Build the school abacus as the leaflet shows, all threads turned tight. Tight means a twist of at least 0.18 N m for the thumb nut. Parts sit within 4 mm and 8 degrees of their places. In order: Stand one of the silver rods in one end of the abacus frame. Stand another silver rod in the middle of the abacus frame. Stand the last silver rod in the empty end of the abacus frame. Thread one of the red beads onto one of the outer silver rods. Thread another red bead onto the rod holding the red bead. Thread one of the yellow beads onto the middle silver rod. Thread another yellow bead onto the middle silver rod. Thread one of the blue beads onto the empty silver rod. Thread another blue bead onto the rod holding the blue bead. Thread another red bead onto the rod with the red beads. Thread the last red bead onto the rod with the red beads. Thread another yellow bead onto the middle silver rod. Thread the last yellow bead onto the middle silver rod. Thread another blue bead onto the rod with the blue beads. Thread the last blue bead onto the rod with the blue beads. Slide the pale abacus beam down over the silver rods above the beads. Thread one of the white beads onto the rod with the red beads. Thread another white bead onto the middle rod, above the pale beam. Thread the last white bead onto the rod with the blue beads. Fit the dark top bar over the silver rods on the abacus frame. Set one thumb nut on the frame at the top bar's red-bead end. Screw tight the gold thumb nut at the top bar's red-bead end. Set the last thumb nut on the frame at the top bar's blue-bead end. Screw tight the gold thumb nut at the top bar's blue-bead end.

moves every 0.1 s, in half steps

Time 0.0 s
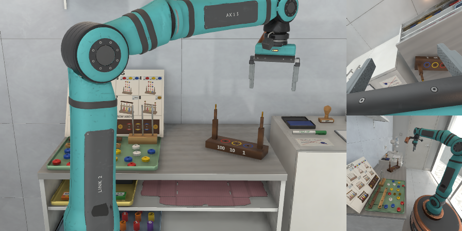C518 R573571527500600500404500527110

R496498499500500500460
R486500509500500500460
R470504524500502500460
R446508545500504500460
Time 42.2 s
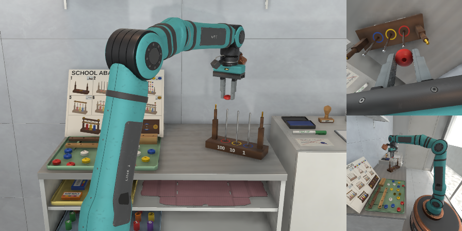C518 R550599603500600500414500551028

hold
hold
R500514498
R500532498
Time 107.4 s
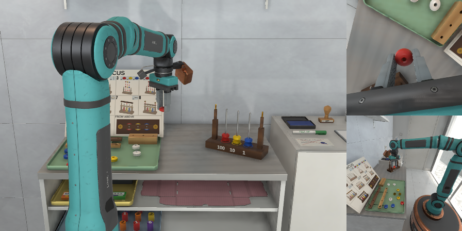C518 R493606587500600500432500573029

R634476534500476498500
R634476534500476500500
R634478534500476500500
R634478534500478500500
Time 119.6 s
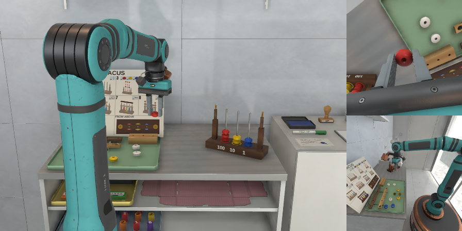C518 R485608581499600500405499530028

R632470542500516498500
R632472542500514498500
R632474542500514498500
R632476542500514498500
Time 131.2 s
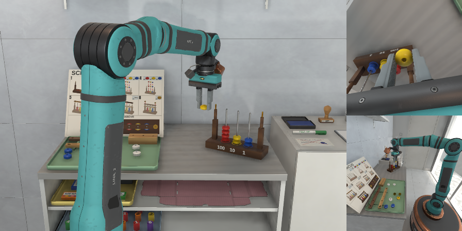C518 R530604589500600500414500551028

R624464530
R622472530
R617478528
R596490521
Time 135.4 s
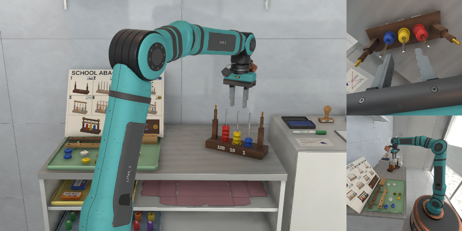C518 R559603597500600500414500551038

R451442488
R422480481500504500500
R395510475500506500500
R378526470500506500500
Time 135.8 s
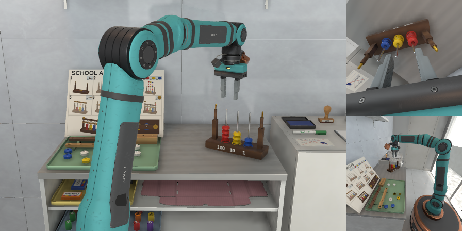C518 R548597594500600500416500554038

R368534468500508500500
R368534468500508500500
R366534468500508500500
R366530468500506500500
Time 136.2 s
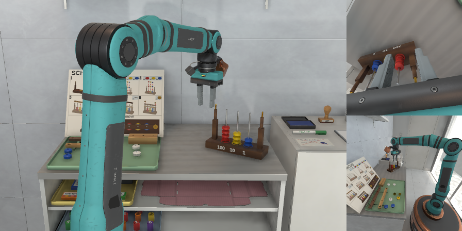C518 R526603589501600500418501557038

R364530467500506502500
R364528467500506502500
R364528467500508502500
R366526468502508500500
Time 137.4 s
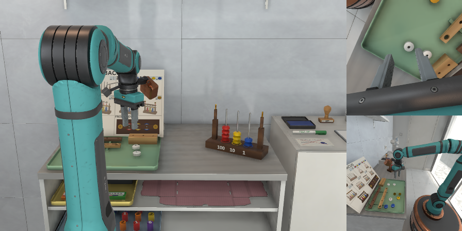C518 R457619573501600500426501567038

R368536468501506502500
R370542469502506500500
R374550469501508502500
R383564474500506502500
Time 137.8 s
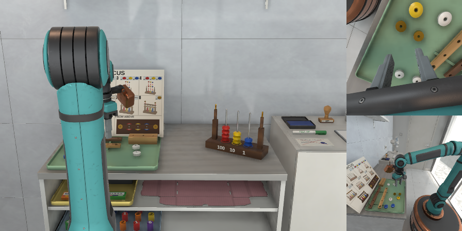C518 R435626567501600500429500570038

R396574477500504502500
R426572484
R456564487500502502500
R481540493
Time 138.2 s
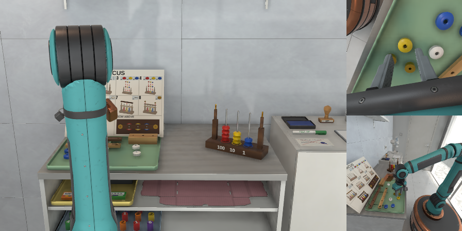C518 R421638564501600500430501571038

hold
R498504500
hold
hold
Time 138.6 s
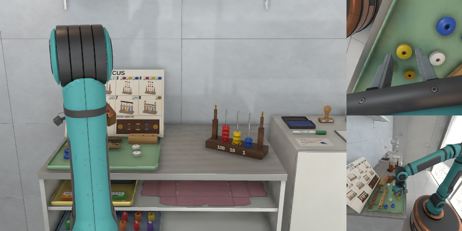C518 R420641564500600500430500572038

hold
hold
hold
R504498499
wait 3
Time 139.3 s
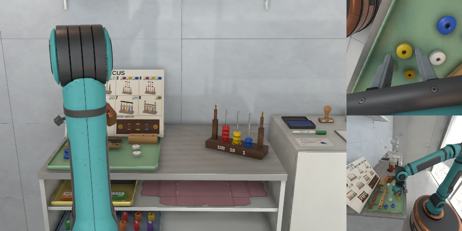C518 R420641564500600500430500572038

hold
R502508499
R502518499
R502528499
R500530498
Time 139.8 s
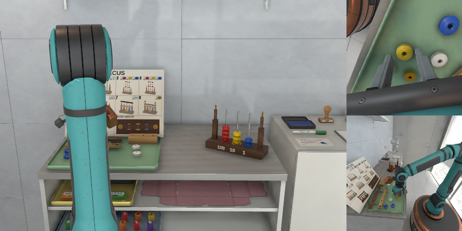C518 R420644564500600500430500572038

R500526498
R500518498
R500510498
hold
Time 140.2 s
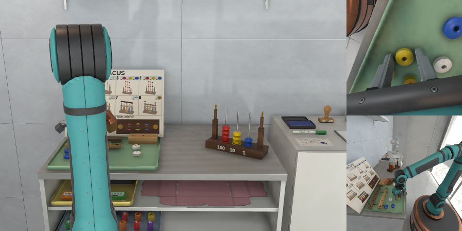C518 R420648564500600500430500572038

hold
R500498498500500500461
hold
hold
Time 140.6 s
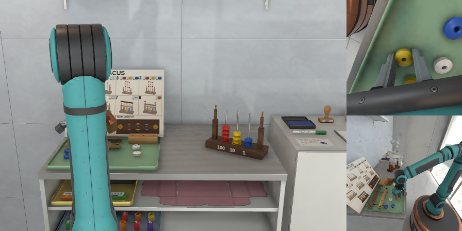C518 R420648564500600500430500572028

hold
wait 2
R500476498
R502450499
R508414500
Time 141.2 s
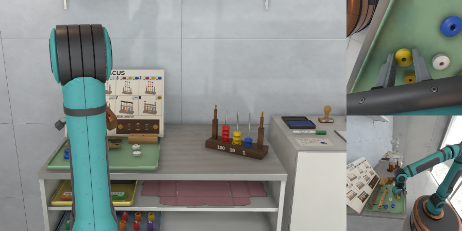C518 R421644564500600500430500572028

R518392502500498500500
R543392508500496500500
R569404514500494500500
R598424522500492500500
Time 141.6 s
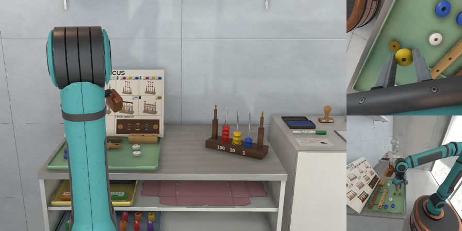C518 R428626566499600500429500570028

R616438524500492498500
R627452527500492498500
R633460528500492498500
R635466528500492498500
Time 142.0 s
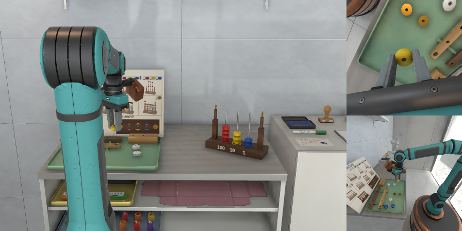C518 R450618571499600500425500566028

R635468528500492498500
R635470528500492498500
R637470529500492498500
R637472529500492498500
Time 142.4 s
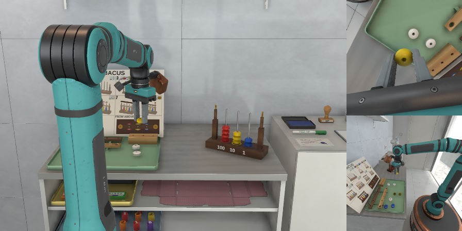C518 R472613576499600500422500563028

R637472529500494498500
R637472529500494498500
R635472528500492498500
R635472528500492498500
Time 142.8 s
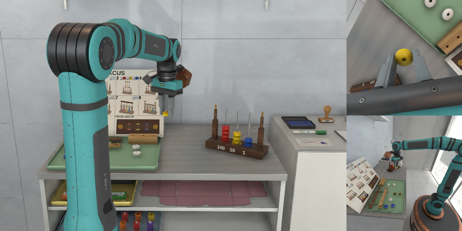C518 R496608581499600500420499560028

R637474531500492498500
R637474531500492498500
R637474531500492498500
R635474528500492498500
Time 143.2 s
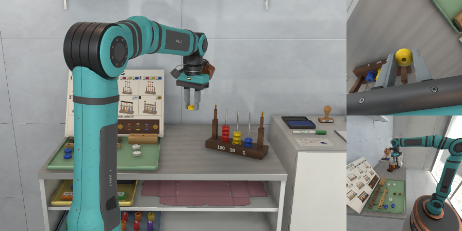C518 R519604587500600500417500556028

R635474528500492498500
R635476528500492500500
R635478530498494500500
R633482530499494498500
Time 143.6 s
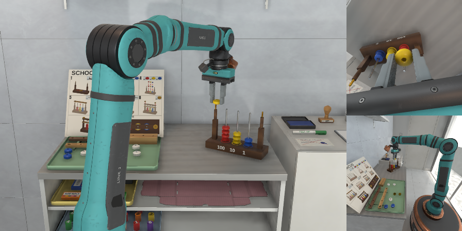C518 R542600592499600500415499552028

R625484528500496498500
R602490521
R573496513
R539500507
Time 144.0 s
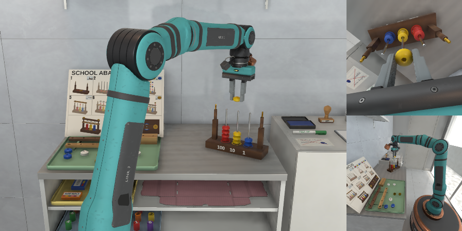C518 R559599596500600500414499551028

R516500504
hold
hold
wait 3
R494496499
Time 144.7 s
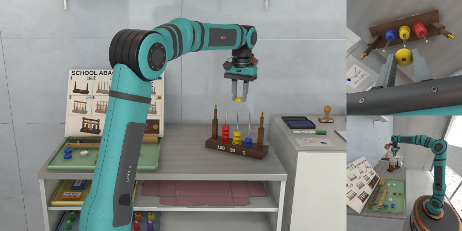C518 R560599596500600500414500551028

hold
hold
hold
hold
R498516500
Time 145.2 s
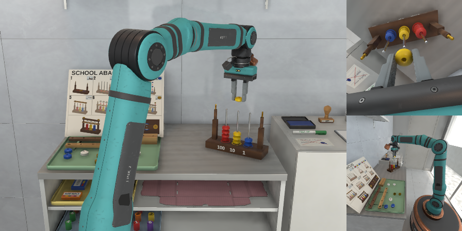C518 R560599596500600500414500551028

R498534500
R498546500
R498546500
R496540499
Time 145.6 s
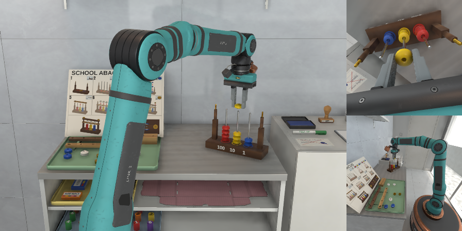C518 R560607597500600500414500551028

R498540500
R498544500
R499554498
R499562498
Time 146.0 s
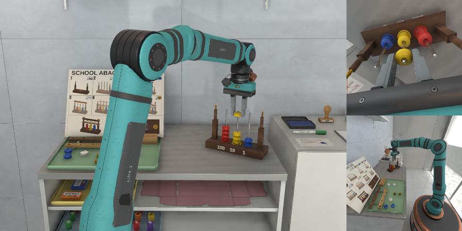C518 R560616597500600500414500551028

R497564497
R498552500
R498538500500500500510
R498520500
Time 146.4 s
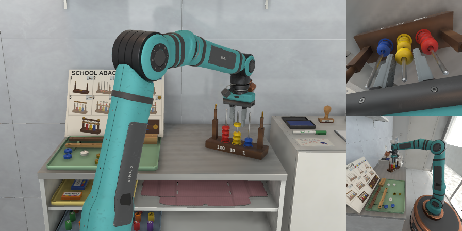C518 R560625597500600500414500551038

hold
hold
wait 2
R499474498
R499448498
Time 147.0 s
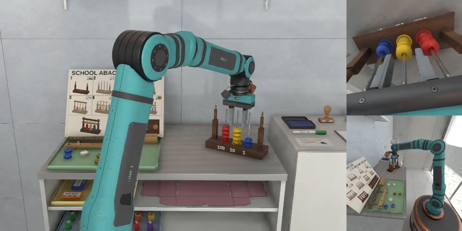C518 R560625597500600500414500551038

R499410498
R497386495
R491376486
R481380475
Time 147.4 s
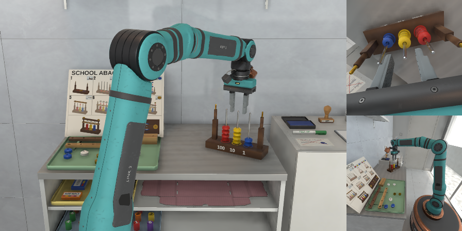C518 R560608596500600500414500551038

R461404466
R438434460500498500500
R409470460
R386496462
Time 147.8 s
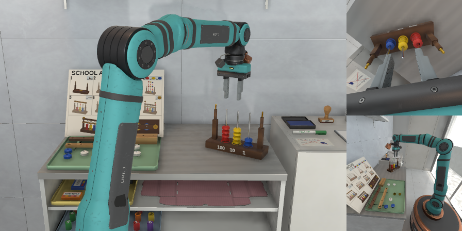C518 R551596590500600500414500550038

R372516469
R366528474
R365534480
R365538482500498500500
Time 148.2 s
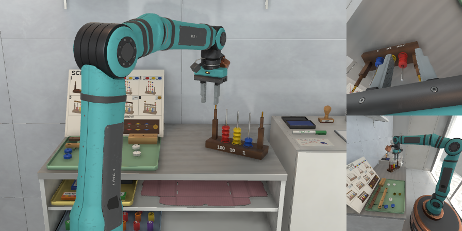C518 R529600585500600500414500550038

R366538484
R366538486
R367538488
R367540488
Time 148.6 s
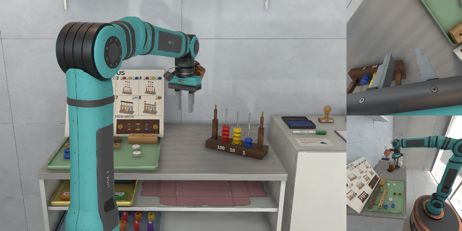C518 R506607583501600500413501549038

R367540488
R365538488500498502500
R365538488
R367536488
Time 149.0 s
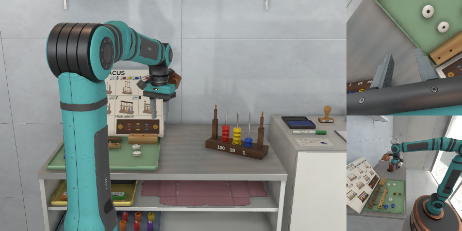C518 R483614581501600500413501549038

R367538488
R367536488
R365536490
R365536488501498502500
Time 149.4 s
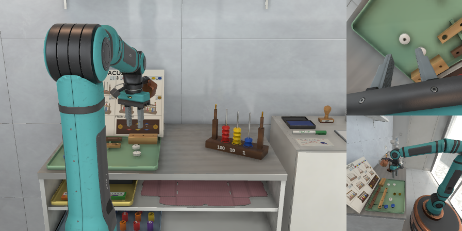C518 R461620579501600500413501549038

R365536488
R367536488
R367536488
R367536488
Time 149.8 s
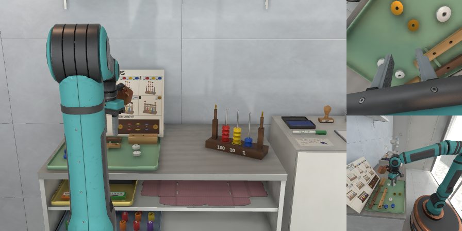C518 R438627577501600500412500548038

R366536486500498500500
R366536486
R370540485
R378542485
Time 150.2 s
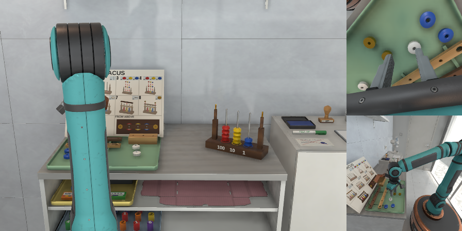C518 R415634575501600500412501547038

R402542487
R431536489
R462524495
hold
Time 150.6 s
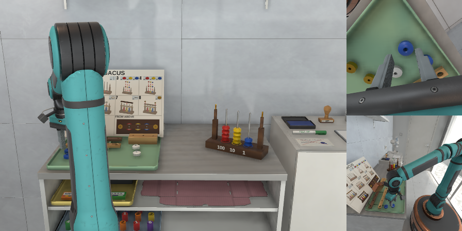C518 R401641573501600500412501547038

hold
hold
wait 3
R502498499
R504498499
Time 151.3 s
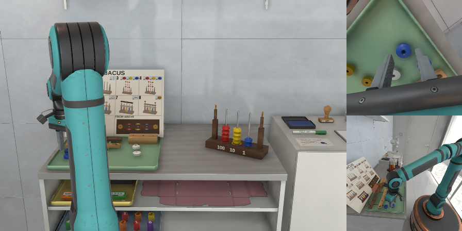C518 R401641573501600500412501547038

hold
hold
hold
R501508496
R501518494
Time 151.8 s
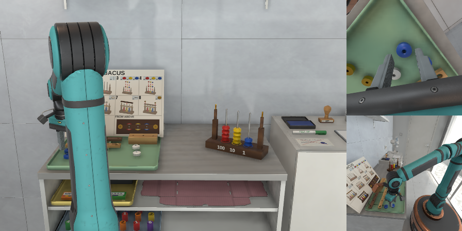C518 R401641573501600500412500547038

R501528494
R503530497
R502524499
R500518498
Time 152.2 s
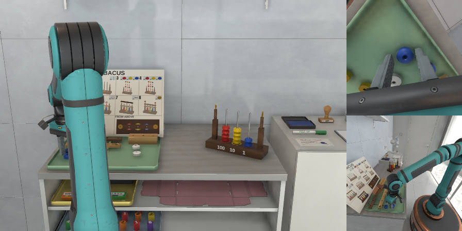C518 R401647573501600500412501547038

R500510498
hold
hold
R500498498500500502461
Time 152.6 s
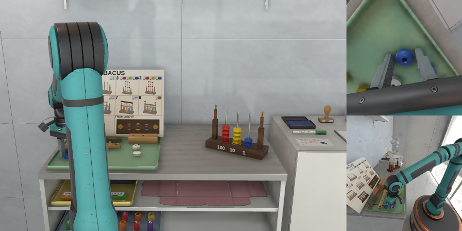C518 R401648573501600500412500547038

hold
hold
hold
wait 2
R504478499
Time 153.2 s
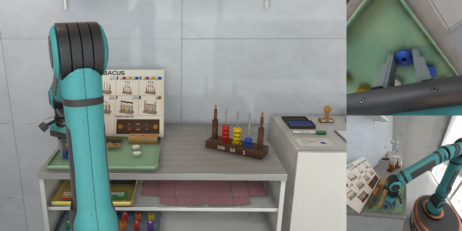C518 R401648573500600500412500547028

R511456498
R535432500
R561420504
R591422508
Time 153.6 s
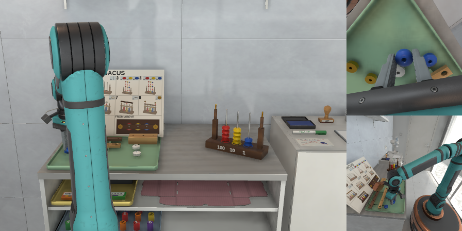C518 R406639573500600500412500547028

R609430510
R621440511
R627448510500502498500
R629454511
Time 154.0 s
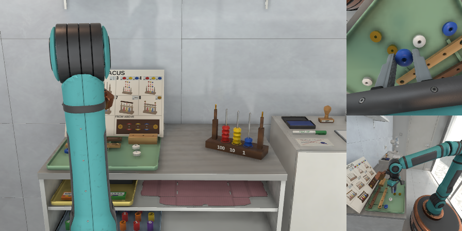C518 R425629576499600500412499547028

R631458511
R633460512
R633464512
R635466512
